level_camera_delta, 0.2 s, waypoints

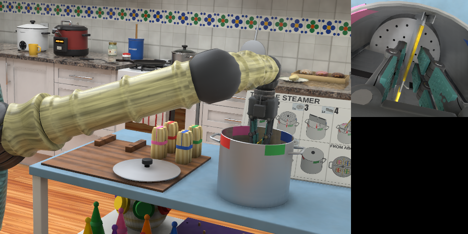R 282 413 1467, 0 100 0, 90 0 -43, 22. Camera 566, 1 23 97, 100 -5 0

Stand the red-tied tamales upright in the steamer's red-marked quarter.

R499499500500500500500
